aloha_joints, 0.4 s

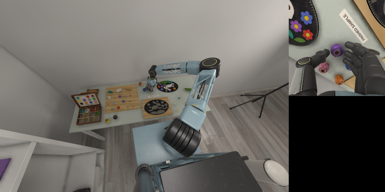R joints 49 83 64 104 -88 63 -76, 698 -46 48, 0 0 -100, -63 77 1, 44, tips 0 -35 176, 30 32 178, 0 33 178, -30 32 178. Torso joints 709. Base. Head -12 57. Camera 8 189 987, 53 -11 -84, -20 -98 0
[0.849, 1.440, 1.110, 1.810, -1.540, 1.093, -1.334, 0.29, 0.000, -0.035, 0.176, 0.030, 0.032, 0.178, 0.000, 0.033, 0.178, -0.030, 0.032, 0.178, 0.709, 0.000, 0.000, 0.000, -0.204, 0.999]

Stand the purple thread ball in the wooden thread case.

[0.847, 1.439, 1.107, 1.809, -1.540, 1.090, -1.333, 0.23, 0.000, -0.029, 0.176, 0.030, 0.026, 0.178, 0.000, 0.028, 0.178, -0.030, 0.027, 0.178, 0.711, 0.000, 0.000, 0.000, -0.204, 0.998]
